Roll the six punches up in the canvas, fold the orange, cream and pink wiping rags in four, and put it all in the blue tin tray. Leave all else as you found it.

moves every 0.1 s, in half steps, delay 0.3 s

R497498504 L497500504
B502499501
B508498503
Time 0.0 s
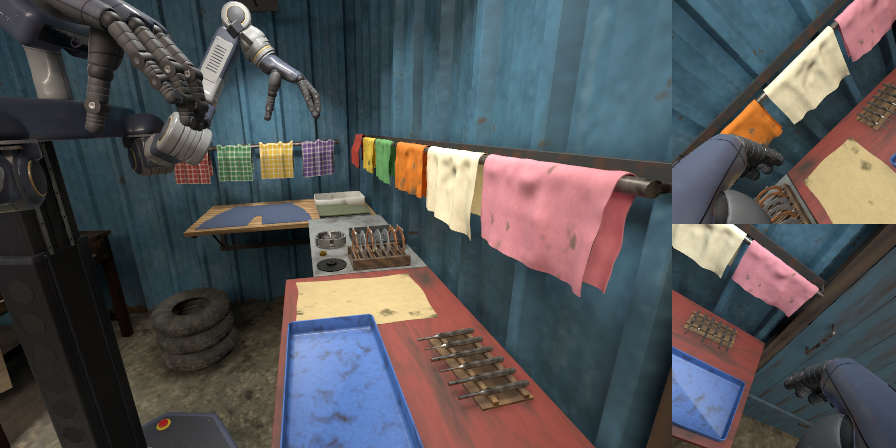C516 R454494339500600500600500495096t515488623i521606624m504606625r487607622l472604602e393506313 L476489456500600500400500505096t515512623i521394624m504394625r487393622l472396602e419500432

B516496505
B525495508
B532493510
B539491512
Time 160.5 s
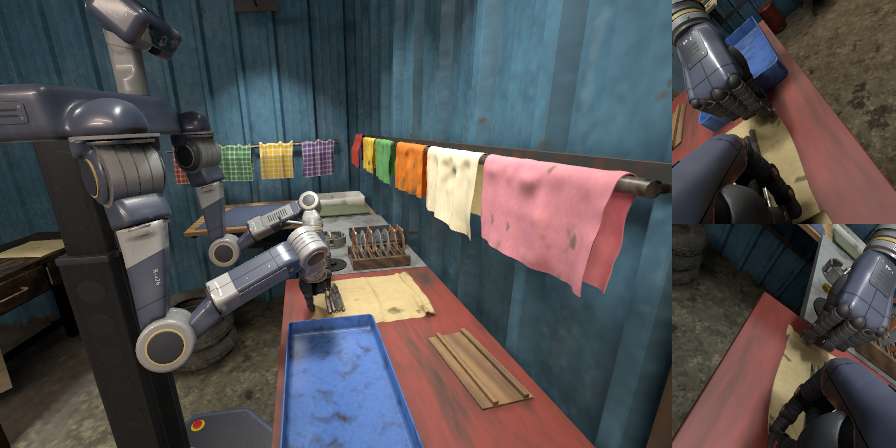C516 R482608433500600501498499600000t516542623i517555624m507545563r489543556l478542551e424585372 L480608470501600499484501599000t509453624i521454622m506456571r490459563l479460557e411586484

L493498507t502511501i499489501r500500502
L493498507t501510501i497490501
L493500505t502505500i497495500l501501501
L493500505t502506500i497494500
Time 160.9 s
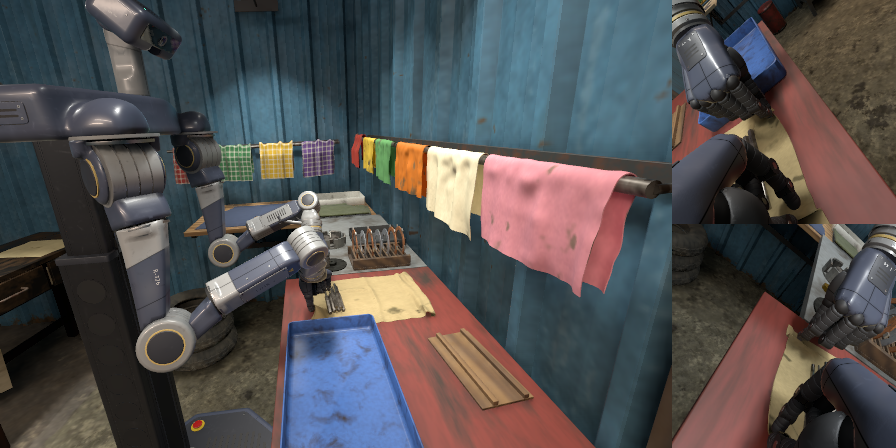C516 R482608433500600501498499600000t516542623i517555624m507545563r489543556l478542551e424585372 L479607471501600499484501599000t511463625i522444625m506456573r490459565l478460559e411586484

L493498507t502505500i498495500
L493498505t501505500i498495501
L495502503t501504500i498496501
L495508503
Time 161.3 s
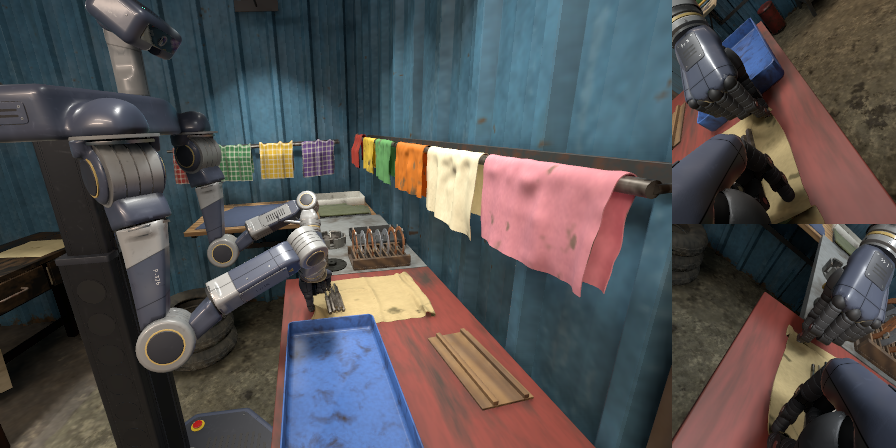C516 R482608433500600501498499600000t516542623i517555624m507545563r489543556l478542551e424585372 L478607472501600499484501599010t513471625i518436625m506456574r490460566l479461560e410587484

L498516502
L498518500
L498514500t501500500i499500500
L498510500
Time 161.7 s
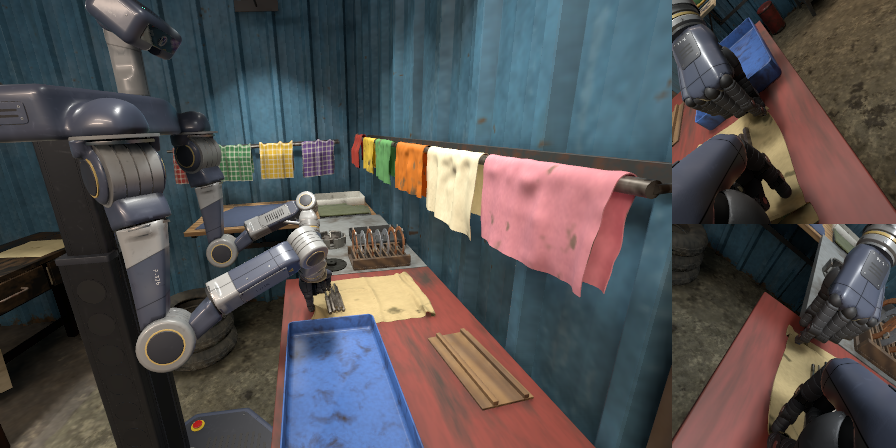C516 R482608433500600501498499600000t516542623i517555624m507545563r489543556l478542551e424585372 L477609473500600499484501599017t514475625i516431626m506456574r490460566l479461560e409587485

hold
L498502500
Lt501500499
hold
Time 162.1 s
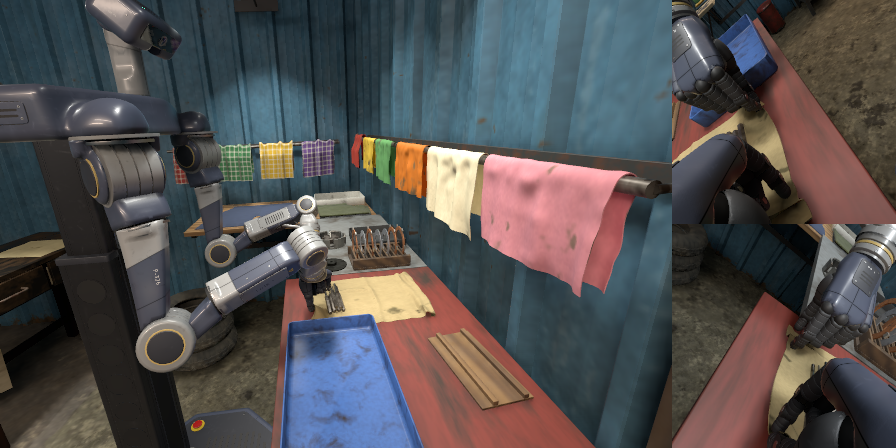C516 R482608433500600501498499600000t516542623i517555624m507545563r489543556l478542551e424585372 L477611473501600499484501599017t514476625i515431626m506456574r490460566l479461560e408587485

Li500499499
Li500502499
Lt500495500i500507499m500500499l500500499
Lt501489498i501512498m500500497r500500497l500500498
Lt501483496i502516496l501500497
Lt501489497i502510497m500500497r500500497
Lt500490497i501509497m500500497r500500497l501499497
Lm500500497
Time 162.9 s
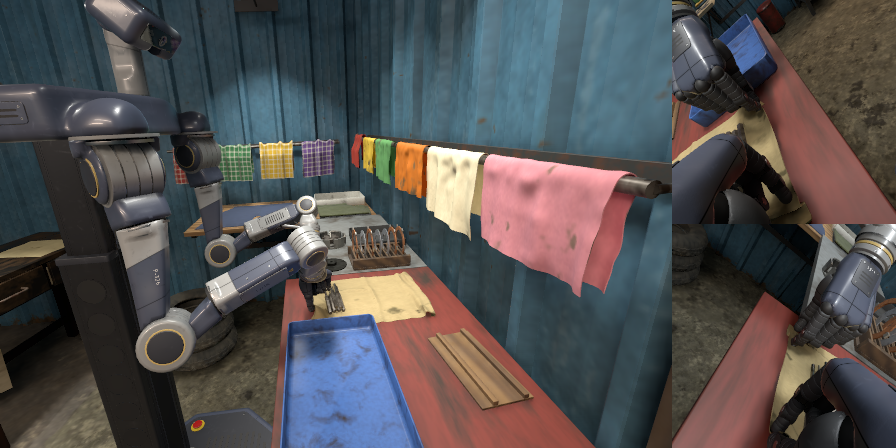C516 R482608433500600501498499600000t516542623i517555624m507545563r489543556l478542551e424585372 L477612473501600499484501599006t516469623i516439624m506456572r490460564l479461558e408587485

Lt500495499i500505499m500500497r500500497l500500498
Lt501495499i501505499m500500497r500500497l500500498
Lt501495499i501506499m500500497l500500498
Lt501496500i501504499m500500497r500499497l500499498
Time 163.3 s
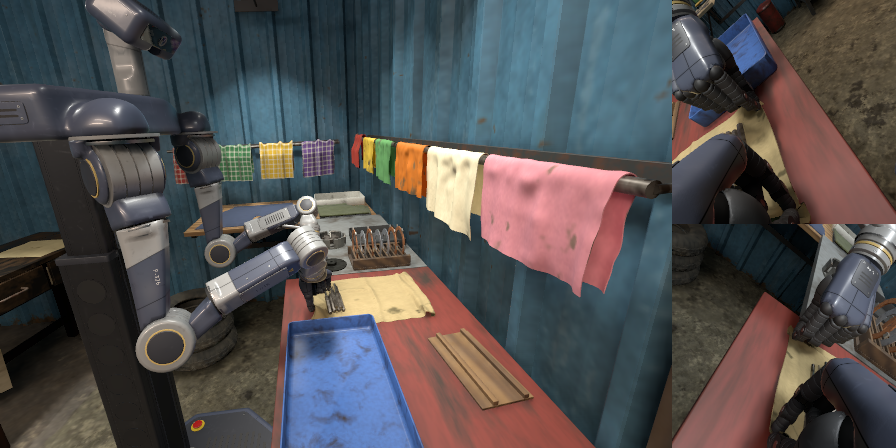C516 R482608433500600501498499600000t516542623i517555624m507545563r489543556l478542551e424585372 L477612473501600499484501599000t516459620i517448621m506456568r490460561l479460555e407587485

Lt500499501i500502500m500500497l500499498
Lt500501501i500500501m500499498
Lt499503501i499498501r500498499l500499499
Lm500500502r500499501l500500501
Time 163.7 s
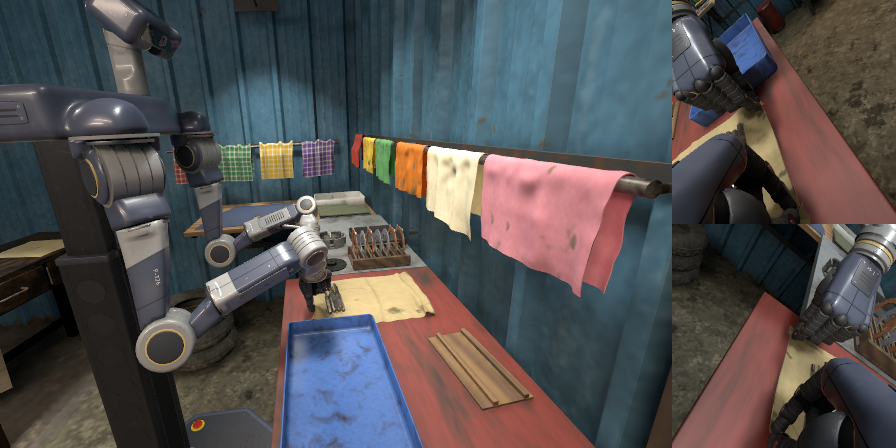C516 R482608433500600501498499600000t516542623i517555624m507545563r489543556l478542551e424585372 L477612473501600499484501599000t516459622i517449623m507456565r490459558l479460553e407587485

Lt500498500i500502500m500501503r500500502l500500502
Lt501491497i501508497
Lt502488496i502511496m500500499r499499500l500499500
Lt501488496i502511495m500499498r499499498l500499499
Ll500499498
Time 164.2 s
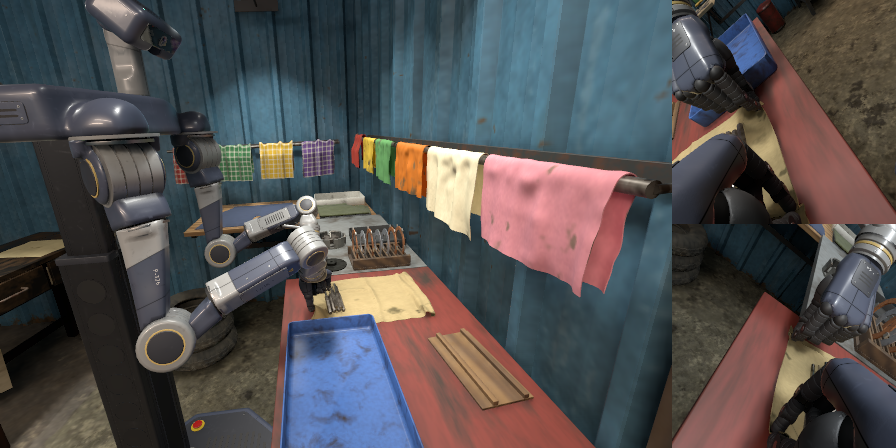C516 R482608433500600501498499600000t516542623i517555624m507545563r489543556l478542551e424585372 L477612473501600499484501599000t515460623i517449624m507456566r490459559l478459553e407587485

Lm500499498r500499498
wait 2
L500498502
L500496502
L500492500
L502486500
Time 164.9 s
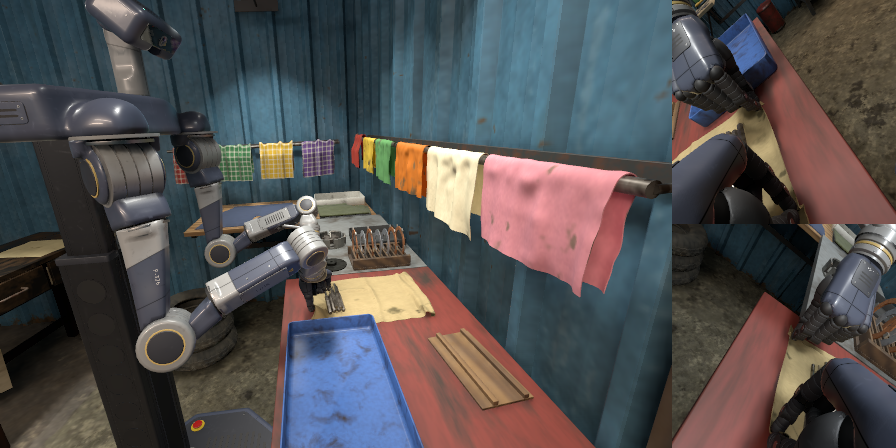C516 R482608433500600501498499600000t516542623i517555624m507545563r489543556l478542551e424585372 L477612473501600499484501599000t515458622i517449623m507455563r490457556l478458551e407587485

L502484500
L502486500
L500490500t500502502i499497502m500502511r500503510l501503508
L500494500t500500502i499498502
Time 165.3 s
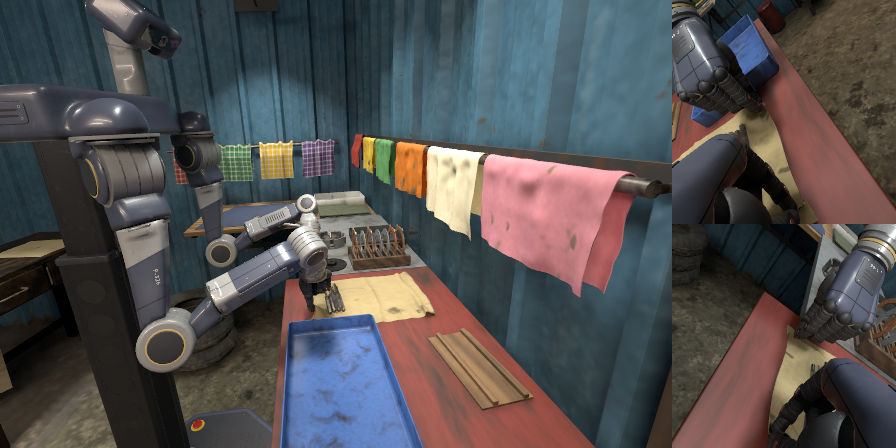C516 R482608433500600501498499600000t516542623i517555624m507545563r489543556l478542551e424585372 L478610473501600499484501599000t515459623i517449623m507455563r490457556l478458551e409587485

Li500500502
L498498500t501499500
Lt501491497i501510497m500500499r500500499l500500499
Lt502483494i503517493m500500497r500500497l501500497
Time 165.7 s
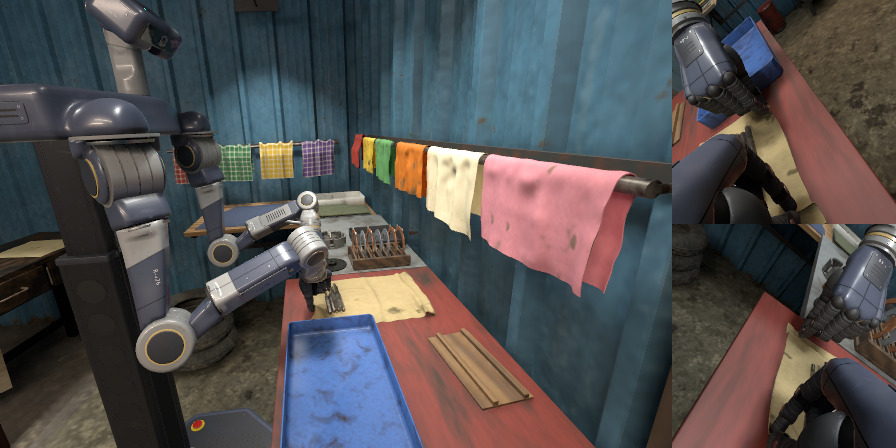C516 R482608433500600501498499600000t516542623i517555624m507545563r489543556l478542551e424585372 L478608473501600499484501599000t514460624i516446626m507457573r490460565l479461558e410587484

Lt502484495i503515494
Lt501494498i501505498m500500497r500500497l501499497
L498498502t501496499i500503499m500500497r500500497l501499498
R498498500 L496496501m500500497l500499498
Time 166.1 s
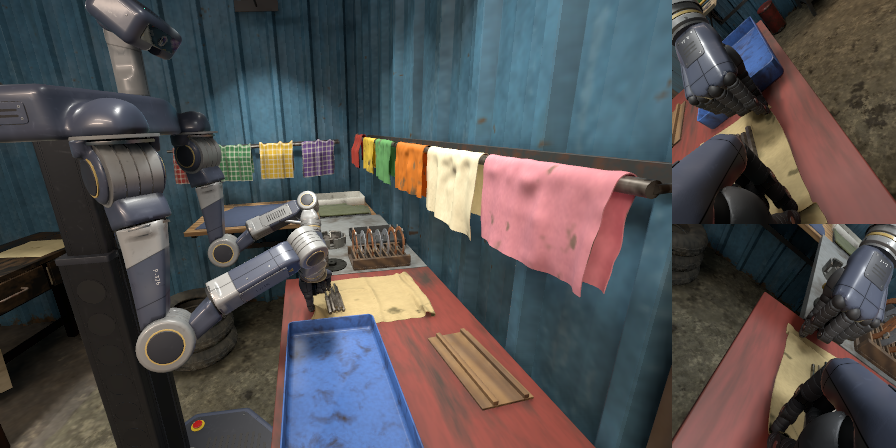C516 R482608433500600501498499600000t516542623i517555624m507545563r489543556l478542551e424585372 L478608473501600499484501599000t514458624i517449625m507457572r490460564l479461557e410587484

R500496500500500502500 L495492503498496500500t500497499i500503499
R502494500499500504500 L491488506496492499500t501501499i500500499m500500502r500500502l500500502
R504492501501500504500 L488482510494488499500t500508500i499494500m500500505r500499504l500500503
R506490501501500506500 L486480509492482498500t500509500i499492500m500500506r500500504l500500503
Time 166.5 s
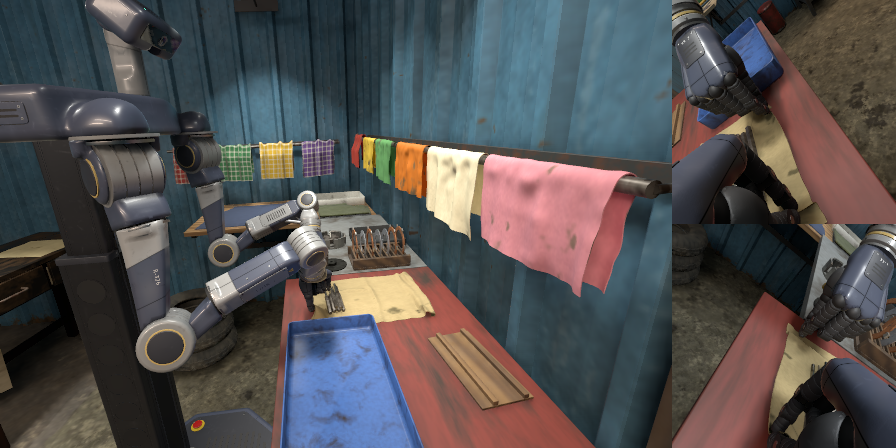C516 R482608433500600501498499600000t516542623i517555624m507545563r489543556l478542551e425585372 L478607473501600499484501599000t515458624i517447626m507457568r490460561l479460555e410587484

R506492501500500508500 L484480507493478496500t500508500i499492500l500500502
R506492501500500508500 L483482505491474496500t500506500i499494500r500500502l500500502
R506490499500500508500 L483486503489472496500t500506500i499494500
R508492502498500508500 L484490501489472496500r500500501
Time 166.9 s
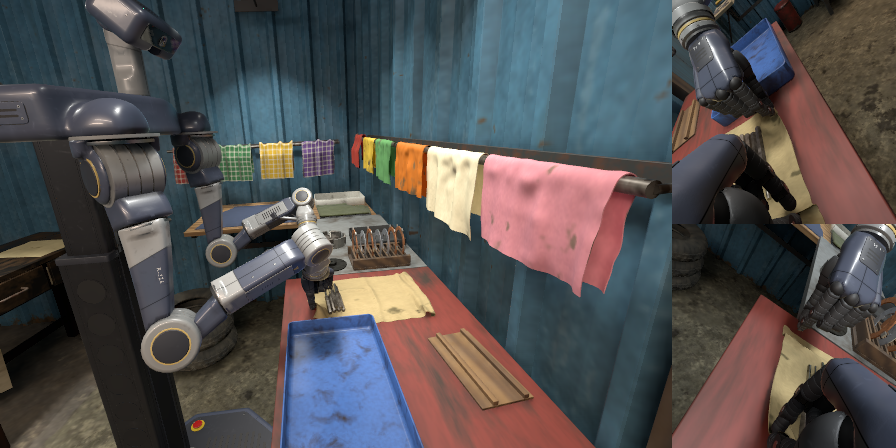C516 R483606433496600501498499600000t516542623i517555624m507545563r489543556l478542551e428584370 L476604475502600495475505597000t515464624i516443626m507457572r490459564l479460557e407587485

R508492502499500506500 L484492499489472496500t500504500i499495500l500501501
R508492502501500506500 L484494499491472496500
R506494501501500506500 L486494497491474494500t501503500i500496500
R506496501501500506500 L487494495491474492500
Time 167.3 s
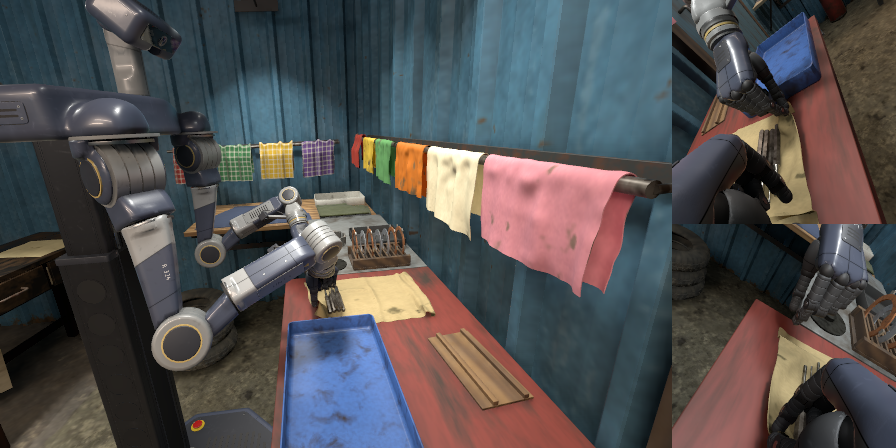C516 R484605433490599500498499600000t516542623i517555624m507545563r489543556l478542551e434582369 L473601475507599488456513589010t514471624i515435626m507457574r490460566l478460559e396588489

R506496499501500506500 L487496495494472491500t500503500i500497500
R506496499499500506500 L487496495494472491500
R506494501499500504500 L487496495494472491500t500503500i500498500
R506496501501500504500 L489498494494472491500
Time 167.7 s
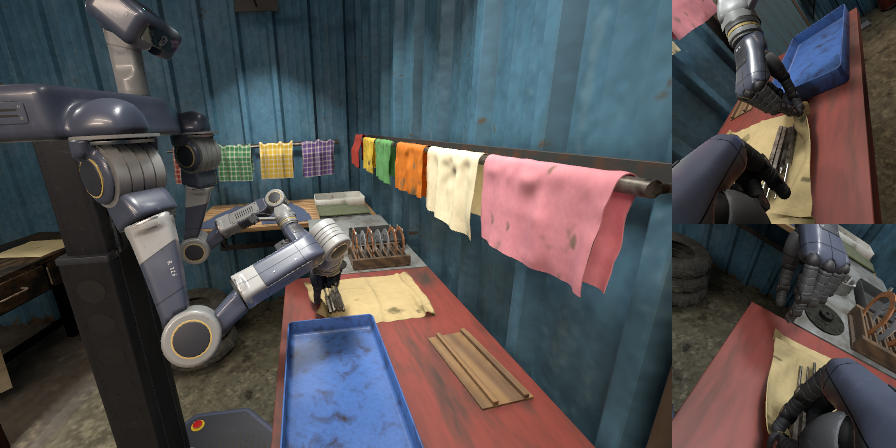C516 R486604434484599501498499600000t516542623i517555624m507545563r489543556l478542551e439580368 L470600475515597483437522575016t515475624i515431626m507457574r490460566l478461560e377584495

R506496499501500504500 L489498494494472491500t500503500i500498500
R506496499499500504500 L487498493494472491500t500502500
R504496501499500506500 L487498493494472491500t500502500i500498500
R504496501501500506500 L489498492494472491500
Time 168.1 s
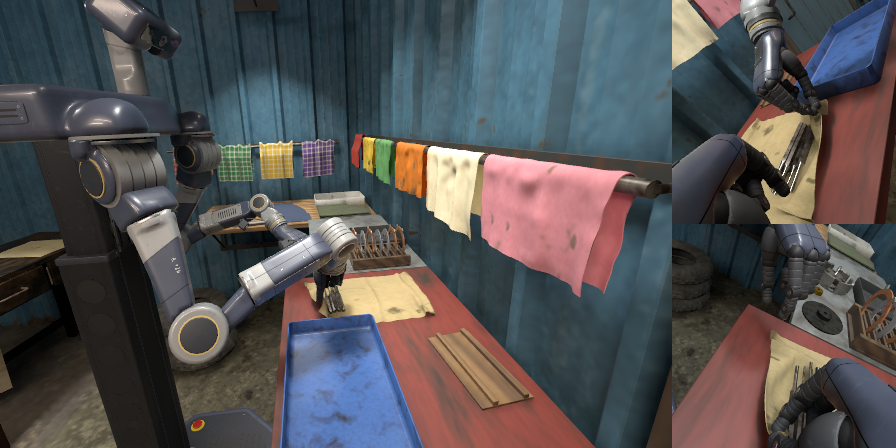C516 R488603434481598501498499600000t516542623i517555624m507545563r489543556l478542551e442579367 L469599474524596483426529561019t515477624i515429626m507457574r490460566l478461560e366580498

R506498501501500504500 L489498492494474491500t500502500
R506498501 L491498492494476491500i500499500
R504498501500500502500 L493500494495482493500
R500498500500500502500 L495500497497488495500
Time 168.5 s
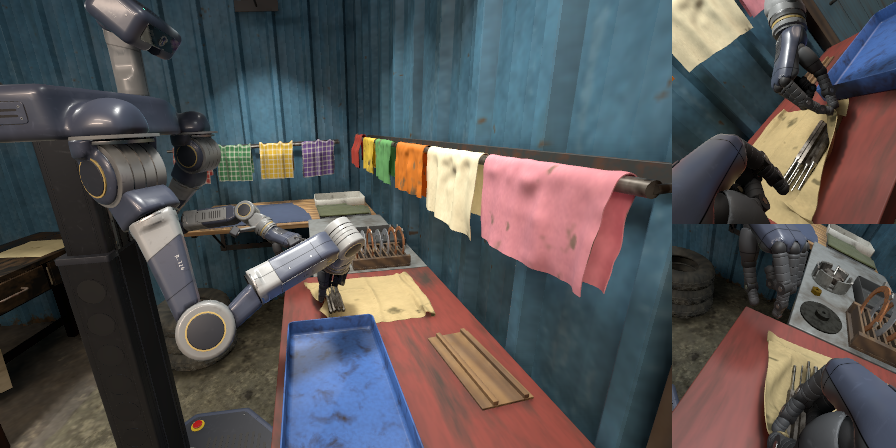C516 R489602434476597500498499600000t516542623i517555624m507545563r489543556l478542551e445577368 L467599472534593485416538540023t515479624i515427626m507457574r490460566l478461560e351570497

L496500497
L498500500500498500500
L498500500
hold
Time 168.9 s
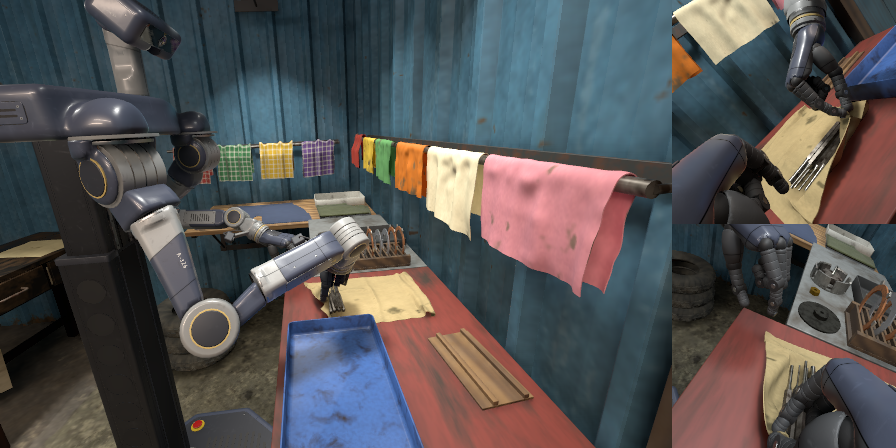C516 R490602434475597500498499600000t516542623i517555624m507545563r489543556l478542551e447577368 L466598471540591486414542529024t515481624i515426626m507457574r490460566l478461560e346566494

hold
Lt500501501i500498500m499500501
R500498500 Lt500508501i501490501m499499511
Lt500518501i504480501m498486534
Lt500526499i506474499m498463546
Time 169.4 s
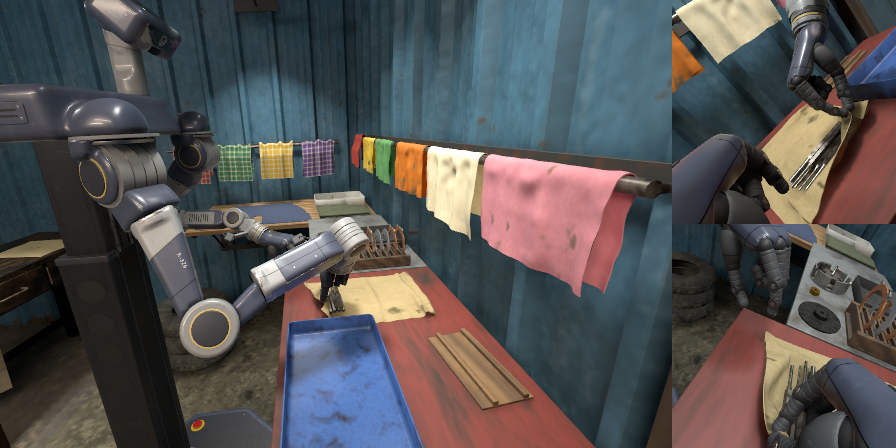C516 R490602434475597500498499600000t516542623i517555624m507545563r489543556l478542551e446577368 L466598471540591487414542528024t515481624i515426626m507457574r490460566l478461560e346566493

Lt501524498i506481498m500442538
Li505488497m502455517
Lm502473502
Lm501489499
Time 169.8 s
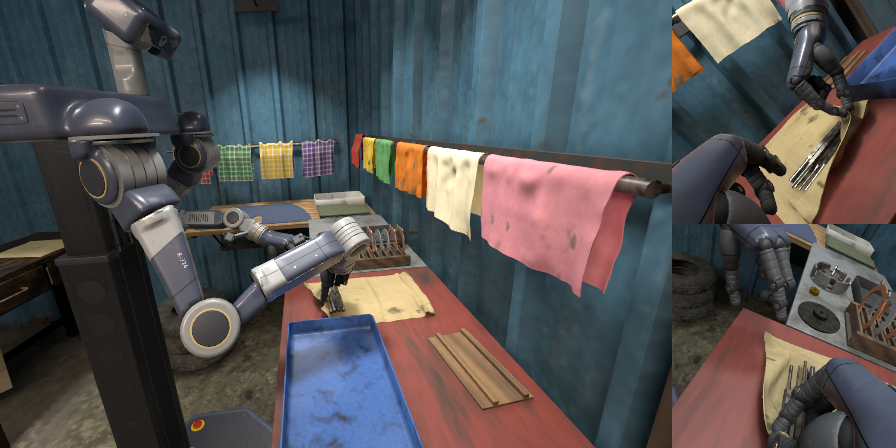C516 R490602434475597500498499600000t516542623i517555624m507545563r489543556l478542551e447576368 L466598471540591487414542528069t515502625i520402626m504435617r490460566l478461560e346566493

Lt500501500
hold
Lt500499500i500501501m500501500
Lt500499500m501500500
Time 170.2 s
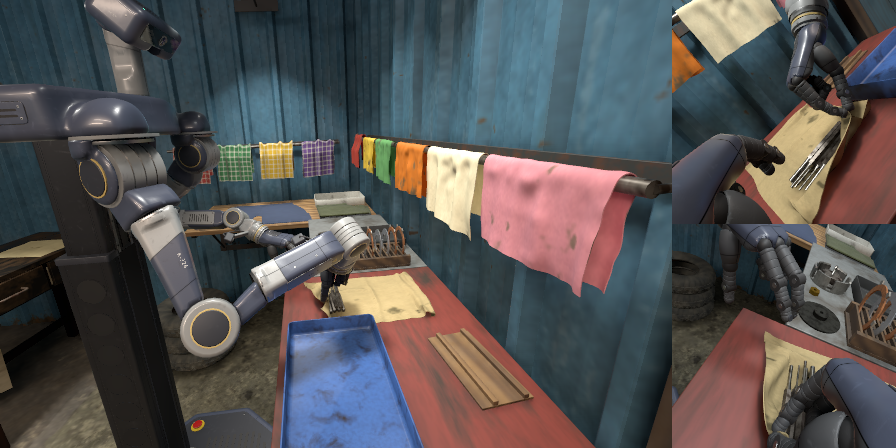C516 R490602434475597500498499600000t516542623i517555624m507545563r489543556l478542551e447576368 L466598471540591487414542528096t515512623i524394624m506395625r490460566l478461560e346566493

Lt500497501i500503501m500502500
L498500500500498498500
L498500500499498496500t500496501i500504501m500503500
Lt500495501
L498500500499500496500t500498500m500502500
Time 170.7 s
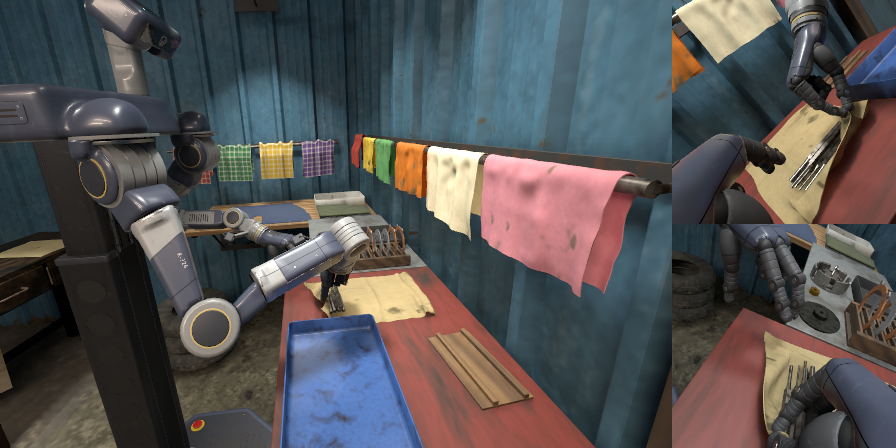C516 R490602434475597500498499600000t516542623i517555624m507545563r489543556l478542551e447576368 L466598471540591487414542528096t515511623i524395625m507395625r490460566l478461560e346566493

L498500500499498496500t500498500i500502500
L498500500499498496500t500493502i500504501m500505501r500500498l501500498
L498498498499498496500t500496500i500504500m500505500r500500499l501500500
L498500498499498496500t500497500i500504500m500505500r500500501
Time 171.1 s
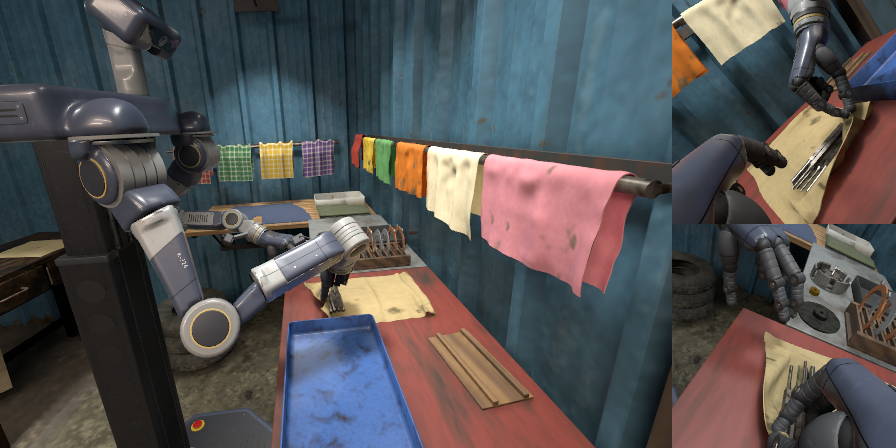C516 R490602434475597500498499600000t516542623i517555624m507545563r489543556l478542551e447576368 L466598471543589486415545527092t515506625i523399626m507398625r490460566l478461560e345565494

L500500498499498496500t499501498m500504499r500500501l500500501
L500500498499500496500t499499499i500503499m500505500
L500500498499500494500t500497499i500503499m500505500
L498500498499498494500t500494500i500504500m500505500
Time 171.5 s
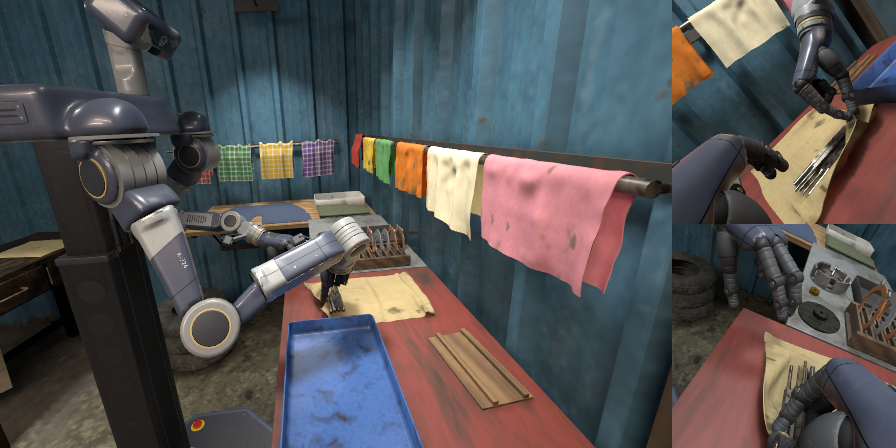C516 R490602434475597500498499600000t516542623i517555624m507545563r489543556l478542551e447576368 L466598470546588486416548525082t516501625i523404626m506403625r490460565l479461559e344564494

L498500498497498495500t500494500i500505500m500505500
L501500496497498495500m500502500
L503500496499498494500i500501500m500502500
L503500496499498494500t500497500i500501500
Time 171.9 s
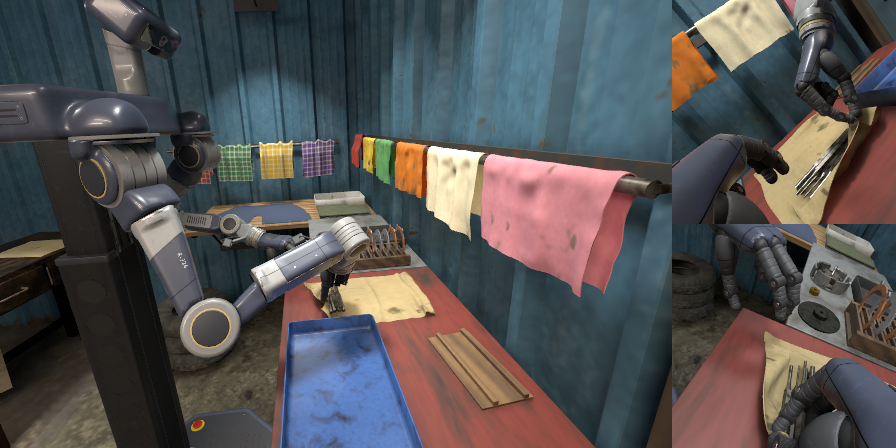C516 R490602434475597500498499600000t516542623i517555624m507545563r489543556l478542551e447576368 L466598470550586486418552524073t515497624i523409625m506410625r490460566l479461560e344563497

L501498496497498493500t500492500i500504500m500504500r500500499l500500499
L501498496497498493500t500495500i500505500m500505500r499500500l500499500
L501502496499498494500t500495500i500505500m500505500r499500500l501500500
L501504494500498492500t500496500i500505500m500505500r500500501l500500501
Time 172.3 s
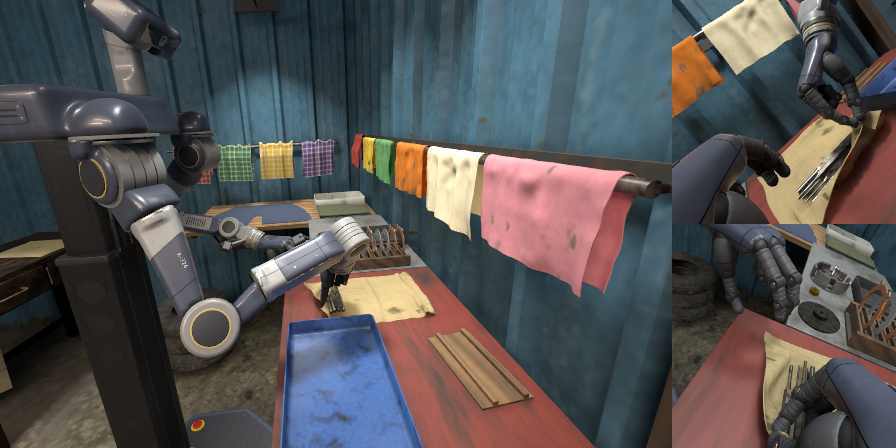C516 R490602434475597500498499600000t516542623i517555624m507545563r489543556l478542551e447576368 L467599469553584486419555522067t515494624i523411625m506412625r490460566l479461560e344563497

L504508493498500491500t500496500i500505500m500505500
L504512493498500491500t500496500i500505500m500505500
R498500500 L506514493498498489500t500496500i500505500m500505500
L506516491498498489500i500505500m500505500
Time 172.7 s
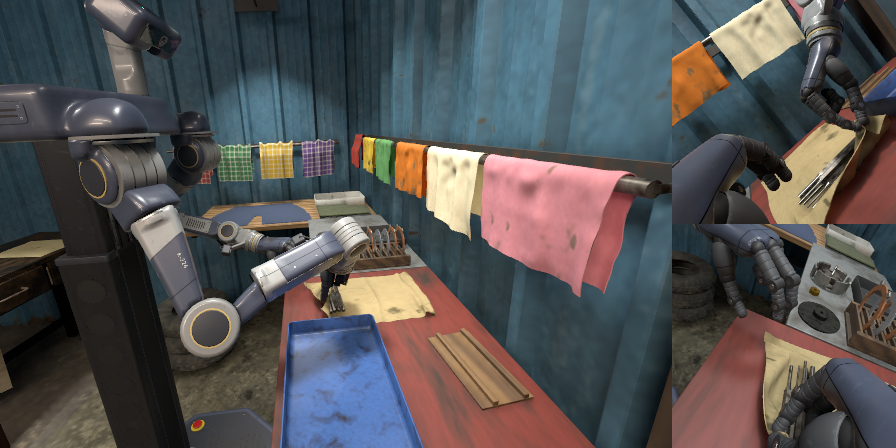C516 R490602434475597500498499600000t516542623i517555624m507545563r489543556l478542551e447576368 L468599468557581485422559520055t515488624i523417625m506418625r490460566l479461560e344563499

L506518491498498491500t500496500i500505500m500505500
L506520491498498491500i500505500m500505500
L508520489498498491500t500496500i500505500m500505500
L511520488498498491500t500496500
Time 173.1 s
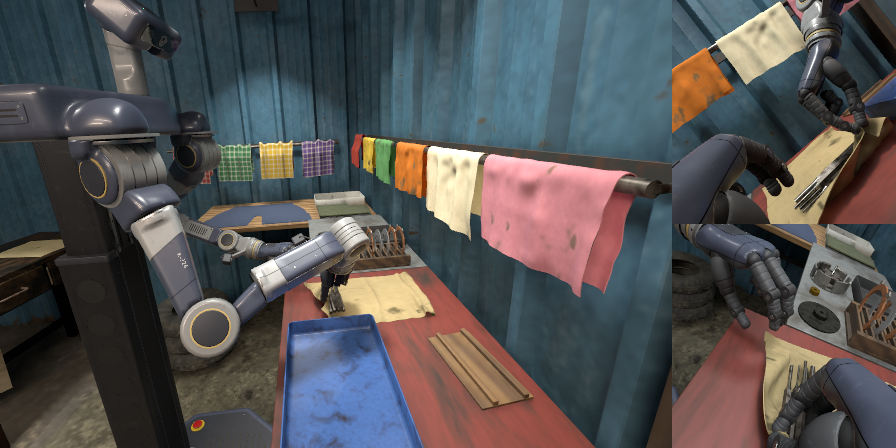C516 R490602434475597500498499600000t516542623i517555624m507545563r489543556l478542551e447577368 L470602467563576484426565519044t515483624i523424625m506424625r490460567l478461560e347565505

L515514489t500496500
L518508489500500498500t500497500i500502500m500502500r500500499l501500499
L522504490t500499500i501500500m500500501
L522500492m500499500
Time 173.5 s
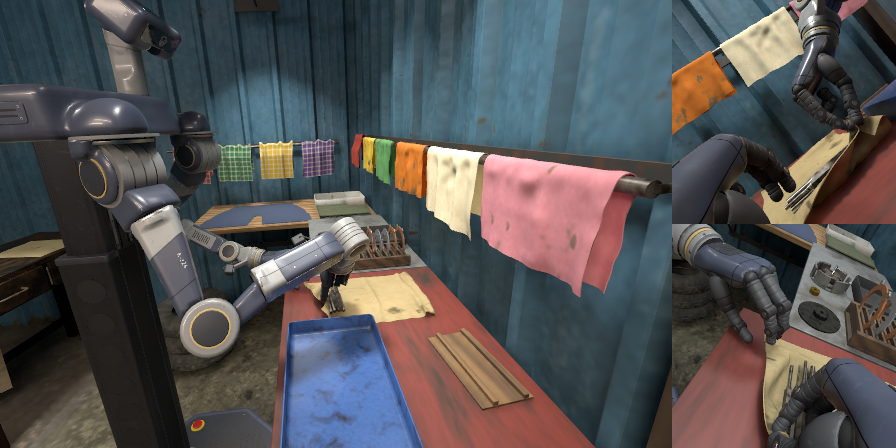C516 R490602434475597500498499600000t516542623i517555624m507545563r489543556l478542551e447577368 L472606464568571484431570516034t515479624i523430625m506430625r490460567l478461560e351568507

L522500494m500499500
L524500495
L521500496
L517500497
